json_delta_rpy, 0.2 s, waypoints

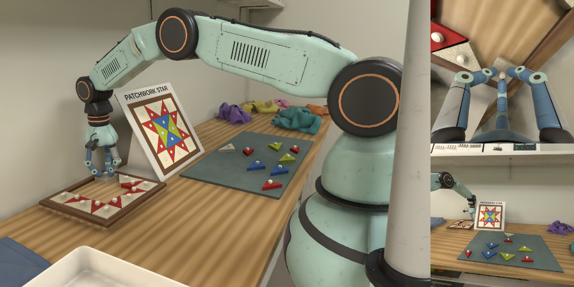R 667 -52 39, 0 -1 -100, 100 2 0, 21, tips 0 -19 146, 15 9 146, -16 9 147. Base. Camera -2 550 419, 42 -85 -33, -90 -45 1

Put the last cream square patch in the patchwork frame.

{"arm": {"position": {"x": 0.0, "y": 0.0, "z": 4.0}, "grip": 0.16, "thumb": {"thumb_x": 0.0, "thumb_y": 0.4, "thumb_z": 0.1}, "index": {"index_x": 2.0, "index_y": 0.8, "index_z": 0.0}, "middle": {"middle_x": -0.6, "middle_y": 0.4, "middle_z": 0.1}}}
